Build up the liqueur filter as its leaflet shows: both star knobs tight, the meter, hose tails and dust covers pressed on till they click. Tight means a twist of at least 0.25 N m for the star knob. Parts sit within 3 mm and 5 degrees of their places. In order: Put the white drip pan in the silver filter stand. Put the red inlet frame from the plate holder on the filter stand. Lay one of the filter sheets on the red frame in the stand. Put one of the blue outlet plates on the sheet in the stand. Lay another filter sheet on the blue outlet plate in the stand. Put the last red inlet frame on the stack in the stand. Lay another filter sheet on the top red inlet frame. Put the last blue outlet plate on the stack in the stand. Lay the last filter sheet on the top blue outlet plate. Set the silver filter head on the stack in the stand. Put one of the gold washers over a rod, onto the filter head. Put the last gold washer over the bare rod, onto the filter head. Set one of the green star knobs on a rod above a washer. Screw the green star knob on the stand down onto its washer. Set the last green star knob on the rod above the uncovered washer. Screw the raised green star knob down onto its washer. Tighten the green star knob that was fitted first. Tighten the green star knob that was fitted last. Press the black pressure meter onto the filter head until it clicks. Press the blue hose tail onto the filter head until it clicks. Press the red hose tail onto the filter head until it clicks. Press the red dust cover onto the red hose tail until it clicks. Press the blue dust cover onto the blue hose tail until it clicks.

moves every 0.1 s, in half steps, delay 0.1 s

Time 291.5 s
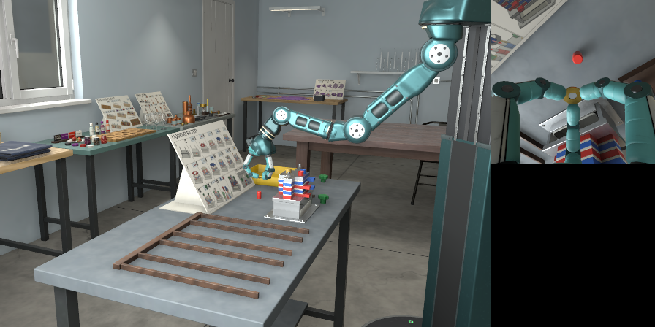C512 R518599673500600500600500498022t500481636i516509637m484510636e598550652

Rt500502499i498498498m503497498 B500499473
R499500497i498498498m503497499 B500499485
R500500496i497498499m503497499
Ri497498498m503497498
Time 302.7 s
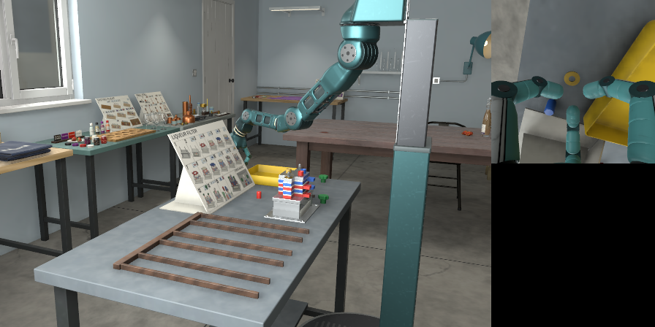C512 R492610752500600500587500450030t500477636i520512636m480511636e552547695

R498542502
R498548502
R496540502
R500530500
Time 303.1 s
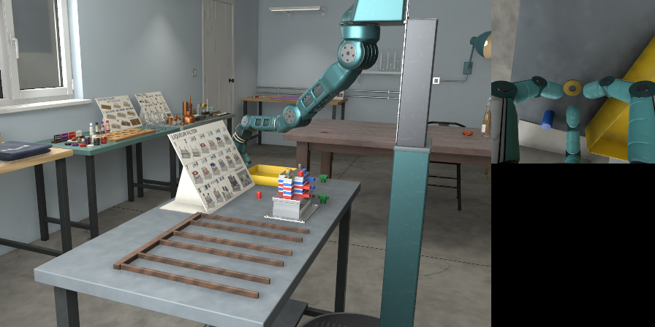C512 R492618753500600500587500450030t500477636i520512636m480511636e551545697

R500518500
hold
R500502500
Rt500500501
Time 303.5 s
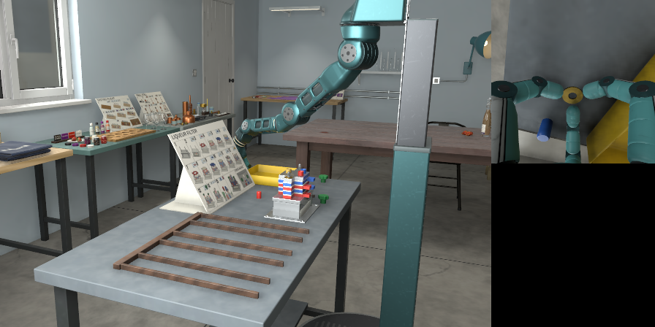C512 R492621753500600500587500450029t500477636i520512636m480511636e550542698

Ri500500501
Rt500502501i498499501m502499501
Rt500505500i496498500m504498500
R500502500m504498500
Rt500504500i496498500m504498500
Rt500503500i496498500m504498500
Rt500499500i499500500m501500500
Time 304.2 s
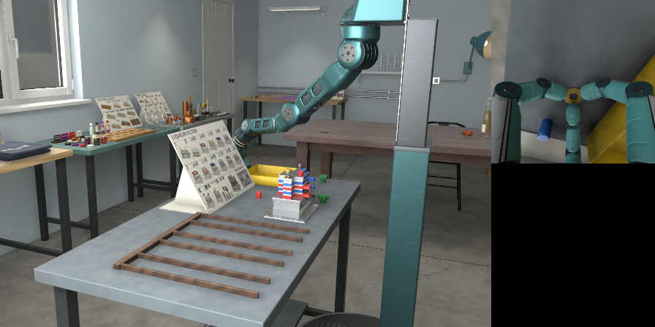C512 R492621753500600500587500450021t500482636i517510636m484509636e550542698

Rt500501499i497498498m503498498
Rt500502498i496498497m504498497
hold
hold
R500494500
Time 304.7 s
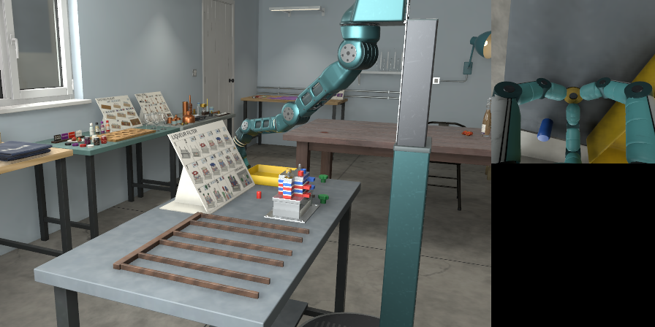C512 R492621753500600500587500450021t500482636i516509636m484509636e550542698

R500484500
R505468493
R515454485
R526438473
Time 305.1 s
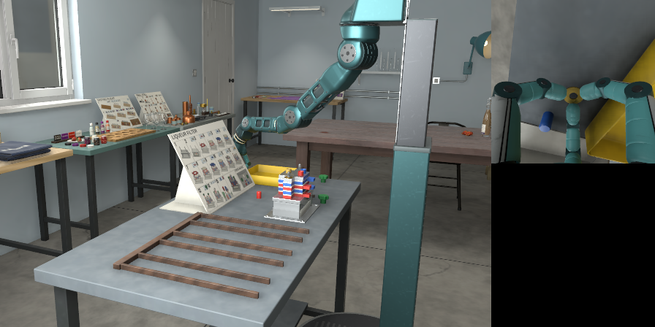C512 R493615751500600500587500450021t500482636i516509636m484509636e553548694

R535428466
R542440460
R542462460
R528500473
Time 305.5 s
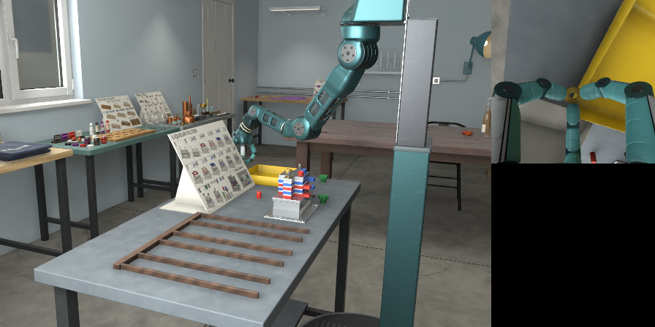C512 R501603743499600501587501450021t500482636i516509636m484509636e561557686

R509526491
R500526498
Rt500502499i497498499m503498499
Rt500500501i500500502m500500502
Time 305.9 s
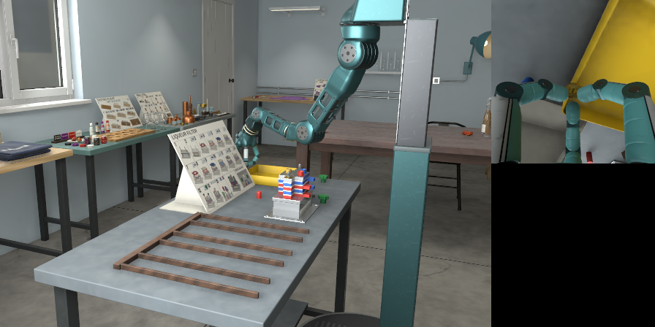C512 R502607742500600500587500450013t500484635i513507634m488507634e562558685

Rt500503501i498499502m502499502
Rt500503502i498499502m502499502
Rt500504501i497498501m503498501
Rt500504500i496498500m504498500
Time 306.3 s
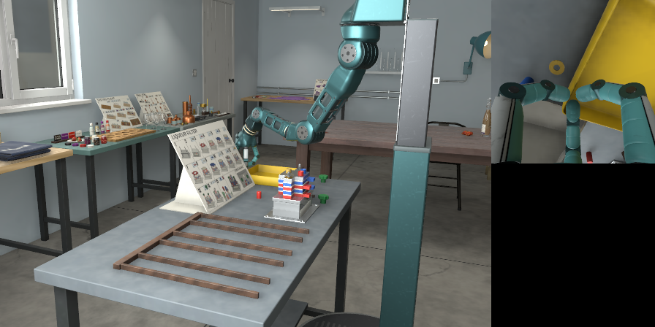C512 R502607742500600500587500450008t500487637i511506636m490506636e562558685

Rt500505500i496498500m504498500
Rt500505500i496497500m504497500
R500498500t500498500i502501500m498501500
R500478500t500491500i508504500m492504500
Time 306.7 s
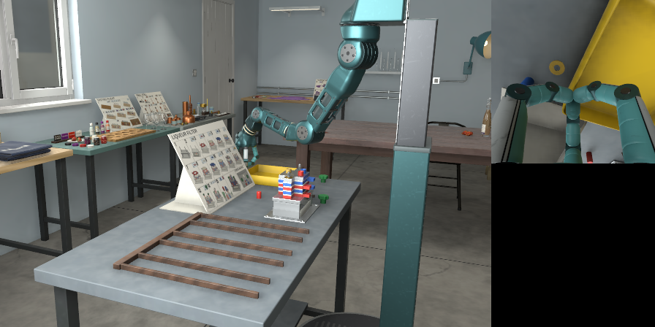C512 R502607742500600500587500450001t500491637i508505637m492504637e562558685

R500450500t500486500i512507499m487507499
R492424505500496500500t500483501i515509500m484509500
R485410510500492500500t500483502i516509503m484510503
R471424517500486498500t500485507i517510511m483510511
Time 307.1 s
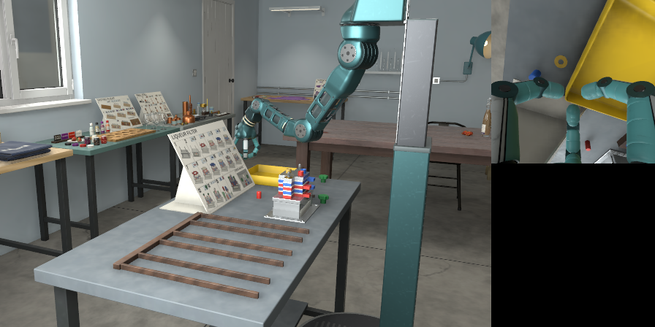C512 R501592743499600500588501453037t500473638i523513637m477513637e559555688

R462452522500480498500t500484514i514508514m487508514
R471478517500484500500t500483513i513507511m488507511
R487492507t500482508i516509507m484509507
R498498500500498500500t500483502i515509503m484509503
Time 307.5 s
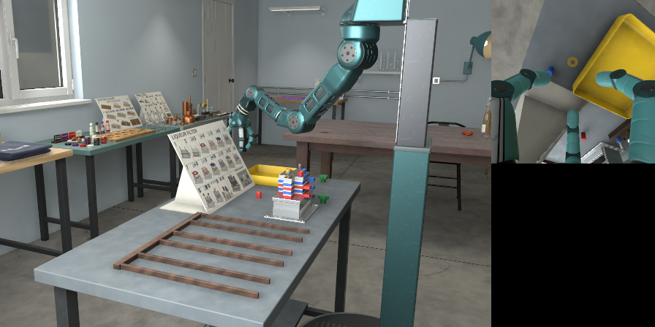C512 R495586746500600500592500462078t500452652i541523651m460523651e554549693

hold
hold
R500510500e502508500
R500524500t500499500e500522500
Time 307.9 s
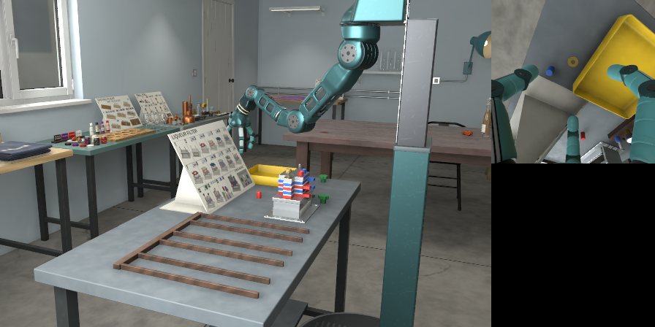C512 R495586746500600500593500462103t500440652i551530653m448530653e554550693

R502534500e500536500
R500534500e500536502
R500522500e500524502
hold
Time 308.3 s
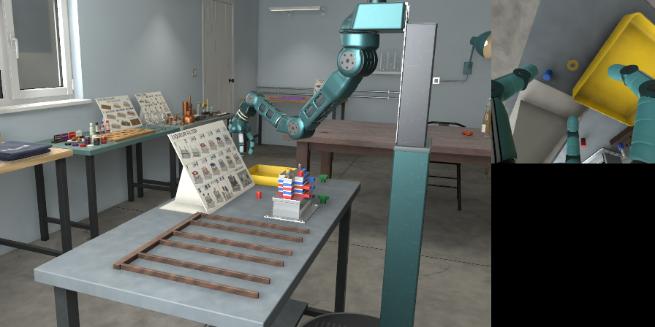C512 R495593746500600500593500462104t500440652i552530653m448530653e554556693

hold
hold
hold
R499500510502500500500
R496506522506500501500
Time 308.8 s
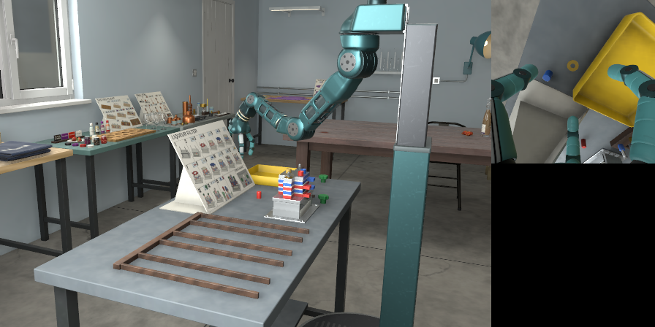C512 R496593746500600500593500462104t500440652i552530653m448530653e554556694

R494538541514500503500
R493572553518502502500
R495584555520502502500
R495576547518500502500
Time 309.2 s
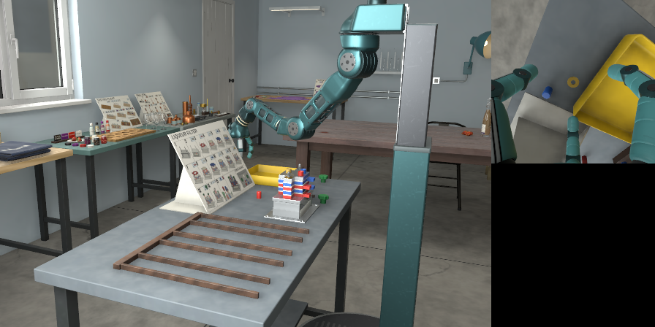C512 R494602756499599510592505462104t500440652i552530653m448530653e555556695

R497560526
R499542510
R500524504502500502500
R500512504
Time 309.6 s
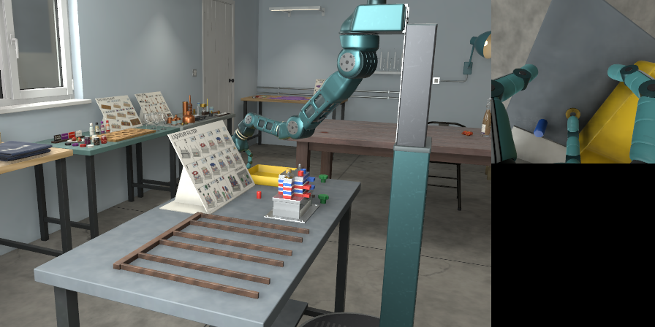C512 R494614761498599516592508462104t500440652i552530653m448530653e554555695

R499504506
R499504510
R497504514m502499500
R498504518
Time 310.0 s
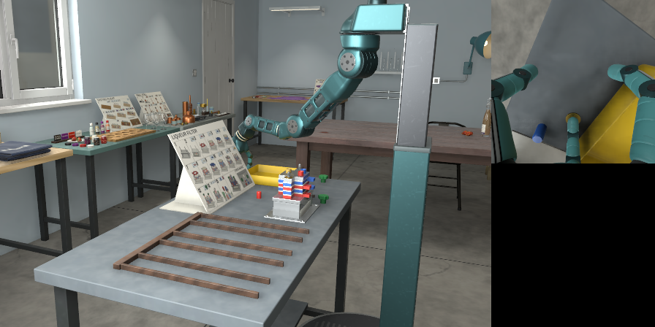C512 R493614762498599516592508462105t500440652i552530653m446531652e554553697

R498504520m503498500
R498504520m503498501
R498502520m504498501
R498502520
